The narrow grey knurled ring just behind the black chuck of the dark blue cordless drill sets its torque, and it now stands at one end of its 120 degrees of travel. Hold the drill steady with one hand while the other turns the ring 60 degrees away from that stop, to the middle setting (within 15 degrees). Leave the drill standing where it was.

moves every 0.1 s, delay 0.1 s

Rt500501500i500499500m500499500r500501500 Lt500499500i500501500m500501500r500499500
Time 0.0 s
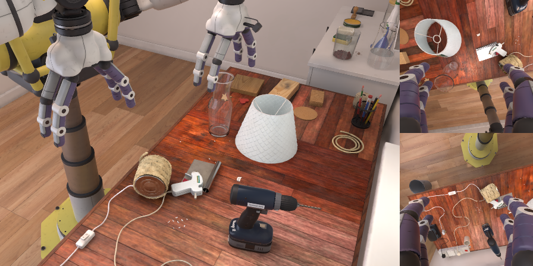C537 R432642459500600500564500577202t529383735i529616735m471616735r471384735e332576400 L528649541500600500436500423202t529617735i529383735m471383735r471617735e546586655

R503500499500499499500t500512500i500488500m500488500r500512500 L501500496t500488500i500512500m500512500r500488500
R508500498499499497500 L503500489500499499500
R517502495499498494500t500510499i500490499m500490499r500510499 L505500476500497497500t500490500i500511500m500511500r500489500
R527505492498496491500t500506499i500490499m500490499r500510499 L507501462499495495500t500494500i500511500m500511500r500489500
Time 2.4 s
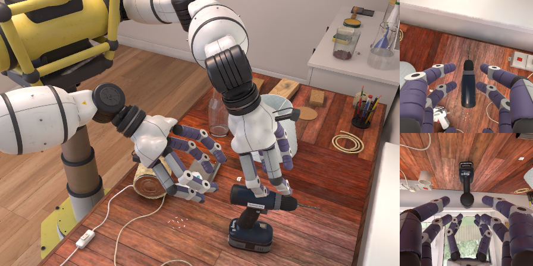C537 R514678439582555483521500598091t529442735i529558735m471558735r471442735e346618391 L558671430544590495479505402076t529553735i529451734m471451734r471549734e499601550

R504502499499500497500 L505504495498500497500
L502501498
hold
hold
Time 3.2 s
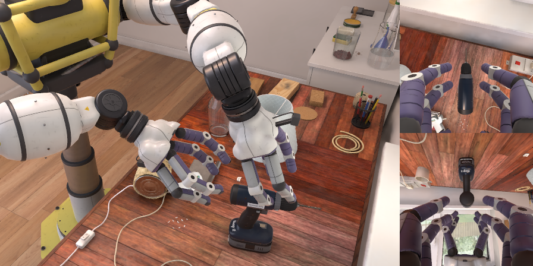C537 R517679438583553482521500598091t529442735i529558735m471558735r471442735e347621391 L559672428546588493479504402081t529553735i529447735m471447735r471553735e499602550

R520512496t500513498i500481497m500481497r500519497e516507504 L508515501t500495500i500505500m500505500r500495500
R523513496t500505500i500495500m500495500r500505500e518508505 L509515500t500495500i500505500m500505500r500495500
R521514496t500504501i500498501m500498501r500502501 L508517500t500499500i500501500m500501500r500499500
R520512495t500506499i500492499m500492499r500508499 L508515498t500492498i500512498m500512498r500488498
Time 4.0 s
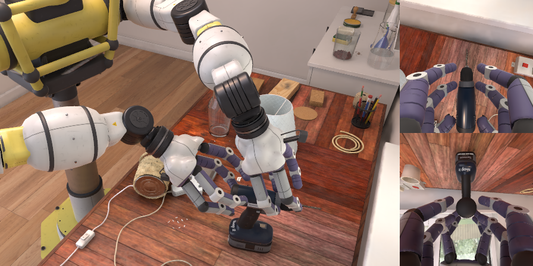C537 R534690435583553482521500598066t529454734i529546734m471546734r471454734e361626396 L565685428546589494479504402048t529538733i529464733m471464733r471536733e500610548

R504502500t500511500i500489500m500489500r500511500 L502503499t500498501i500502502m500502502r500504502
R502501500t500501500i500499500m500499500r500501500 Lt500496500i500504500m500504500
Rt500508498i500488497m500488497r500512497 Lt500496499i500505499m500505499r500494499
Rt500505500i500495500m500495500r500505500 Lt500487496i500516494m500517494r500479494
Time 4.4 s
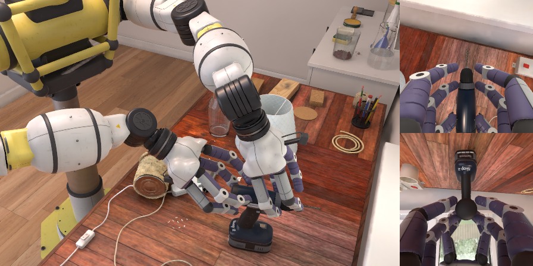C537 R535690435583553482521500598049t529463734i529537734m471537734r471463734e362627396 L566685428546588494479504402042t529534735i529466735m471465735r471539735e500610548

R500500500500499500500 Lt500484494i500523492m500524491r500473491
Rt500502499i500496499m500497499r500504499 Lt500480492i500529488m500534486r500464486
Rt500514495i500479493m500479493r500521493 Lt500482493i500526489m500540483r500459483
R500500500t500524490i500463484m500464485r500536485 Lt500491496i500513494m500538484r500461484
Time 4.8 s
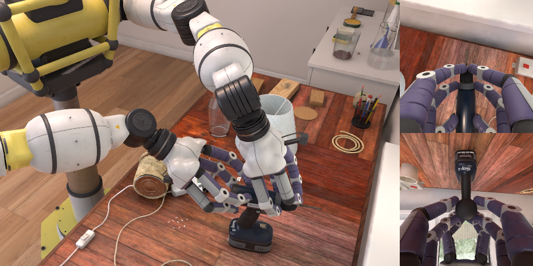C537 R535690435583553483520500598037t529469734i529531734m471530733r471470734e361627396 L566686428547588493479504402000t529514727i529492725m471467733r471533734e500610548

Rt500527489i500460482m500461483r500539482 Lt500516507i500478510m500504501r500496501
Lt500517507i500477510r500495501
Rr500540482 Lm500505501r500494501
Lm500507499r500492499
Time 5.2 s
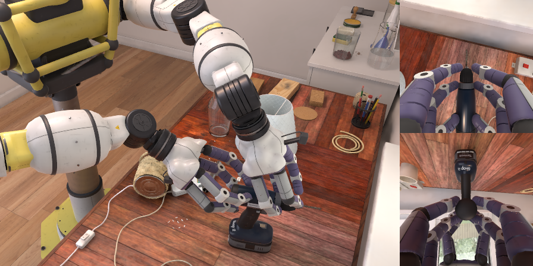C537 R535690435584552483520500598031t530472733i529528733m471528733r471471733e361627396 L566685428546588493479503402031t529529734i529472734m471466736r471535736e500610548

Rt499524490 Lt500500501i500499501m500508499r500491499
L501501501499500500500m500509498r500490498
L501502502495500501500m500510498r500489498
L502502504490500502500m500511498r500488497
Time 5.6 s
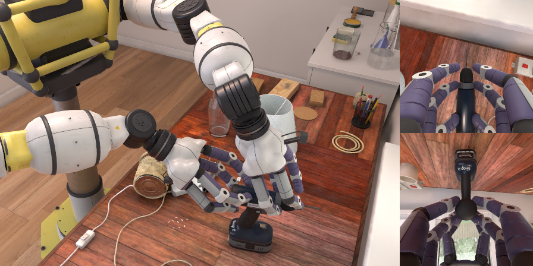C537 R535690435584552483520500598031t530472733i529528733m471528733r471471733e361627396 L566685428546588492479502402033t529529735i529471735m471466736r471534736e501610549

L503502506485500503500r500488497
L503503507482500505500m500513497r500487496
L503503508480501506500r500487496
L504504508480501507500m500515496r500486496
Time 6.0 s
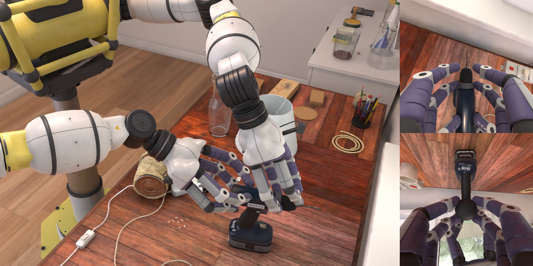C537 R535690435584552483520500598031t530472733i529528733m471528733r471471733e361627396 L566685430544585469480476405032t529529735i529471735m471466736r471533736e524603573

L503504507481501507500m500516495r500486495
L503505506481501506500m500517495r500485495
L503505507480501506500r500484495
L502505506480501506500m500518495
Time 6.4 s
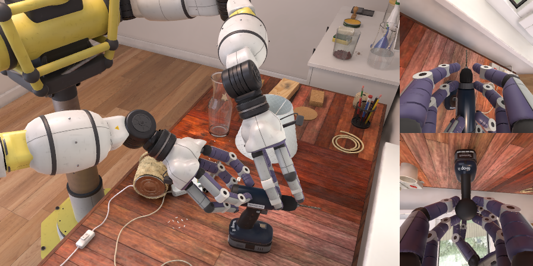C537 R535690435584552483520500598031t530472733i529528733m471528733r471471733e361628396 L567686431538575446483449416032t529529735i529471735m471466736r471533736e538607593

L502505505481501506500m500519494r500483494
L502506505481501505500r500482495
L502506505480502505500m500520493r500481494e519532540
L501506505480501505500m500521493
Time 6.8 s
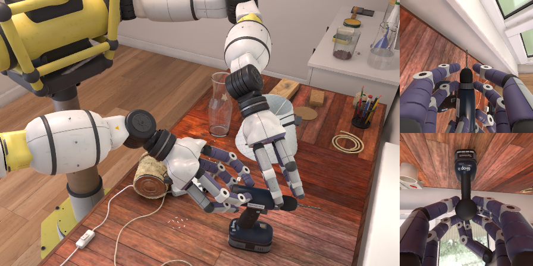C537 R535690435584552483520500598031t530472733i529528733m471528733r471471733e361628396 L567687432534562430486429431032t529529735i529471735m471466736r471533735e545614606

L501506504483501504500m500522493r500480494
L501505502486501503500r500479493
L500503501491501502500m500523493r500478493
Lm500524492
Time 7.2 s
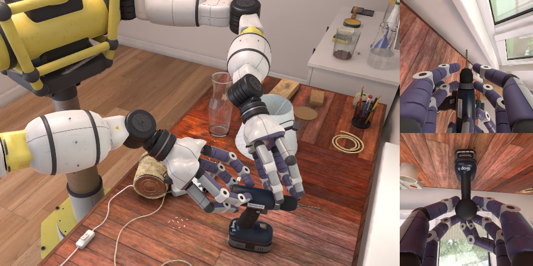C537 R535690435584552483520500598031t530472733i529528733m471528733r471471733e361627396 L567688433531547417490415448032t529529735i529471735m471467735r471534735e550630618

Lr500477492
Lm500525492r500476492
Rt499518493i500471488m500471488r500531487 L500500500t500506499i500494499m500520492r500481492
Rt500506498i500490497m500490497r500511497 Lt500514499i500486499m500510493r500490493
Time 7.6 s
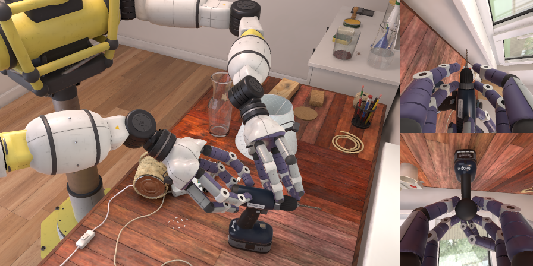C537 R535690435584552483520500598031t530471733i529528733m471528733r471471733e361627396 L567688433530546416489414449035t529530735i529470735m471467735r471533735e550633620

Rt500499500i500501500m500501500r500499500 Lt500512500m500509494r500492494
Rt500497500i500503500m500503500r500497500 Li500492500m500507494r500493494
Rt500495500i500504500m500505500r500495500 Lm500506496r500495496
Rt499485501i500516501m500516501r500484501 Lt500501500m500504497r500496498
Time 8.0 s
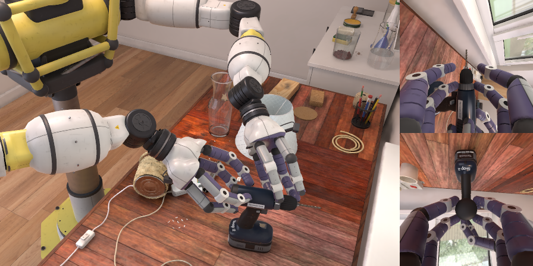C537 R535690435583553483520500598037t530468733i529531734m471530733r471469733e361627396 L567689433530546416490414449059t529542735i529458734m471466732r471534731e550633620

Rt499484501i500518501m500519501r500485501 Lm500503499r500498499
Rt499491501i500512501m500511501r500490501 Lm500502500r500500501
Ri500503500 Lm500501500r500502501
Rt500501500m500499500 Lm500500501r500503502
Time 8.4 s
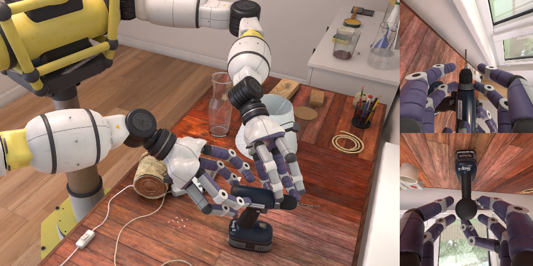C537 R535690435583553483520500598068t529454734i529547735m471547734r471454735e361626396 L567688433530546416489414450060t529543735i529458734m471464732r471535732e550633620

Rt500494500i500505500m500506500r500493500 L499499501t500505500i500494500m500494501r500510502
R497498501t500481500i500518500m500518500r500481500 L499498503t500517500i500482500m500478502r500524502
R493495502t500480500i500520500m500520500r500479500 L498496507t500524500i500476500m500468501r500529501
R487490503 L496492513m500476501r500522501
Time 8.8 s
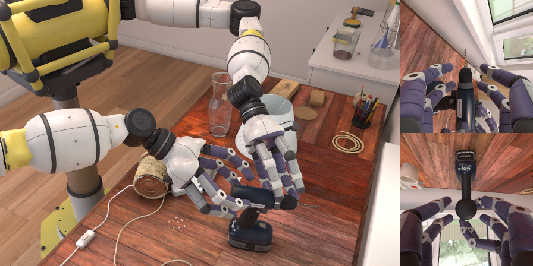C537 R533689435583553483520500598099t529437735i529562735m471561734r471438735e360626396 L567687435530546416489414450092t529559735i529442734m471444734r471557734e551633622

R483486504r500494500 L494488518e504491516
R479481504e484487495 L492483522e505487520
R476477505e482482495 L491479524e503485522
R476473505e482481496 L492475523e504482522
